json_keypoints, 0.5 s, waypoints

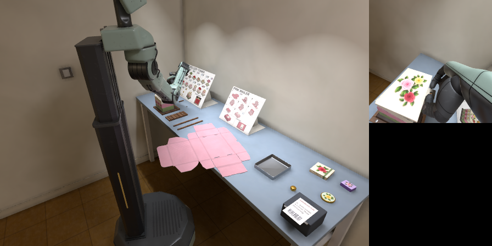R 235 662 144, -22 -8 -97, -36 93 0, 10, tips 23 35 129, 24 75 131, 8 55 76, -14 51 68. Base. Camera 138 -1033 824, 10 86 -50, 99 -15 -5
{"arm": {"points": [261.8, 671.6, 260.6, 240.3, 647.7, 144.0, 229.4, 675.8, 144.2], "thumb": [22.6, 35.3, 129.1], "index": [23.8, 74.5, 131.1], "middle": [7.8, 54.5, 75.7], "ring": [-13.5, 51.3, 67.6]}, "base": [0.0, 0.0, 0.000]}

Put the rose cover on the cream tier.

{"arm": {"points": [259.7, 671.3, 260.2, 236.4, 652.2, 143.6, 229.1, 670.8, 143.7], "thumb": [24.2, 43.4, 125.9], "index": [25.5, 64.8, 126.3], "middle": [7.8, 53.7, 76.3], "ring": [-13.5, 50.9, 67.8]}, "base": [0.1, 0.0, 0.000]}
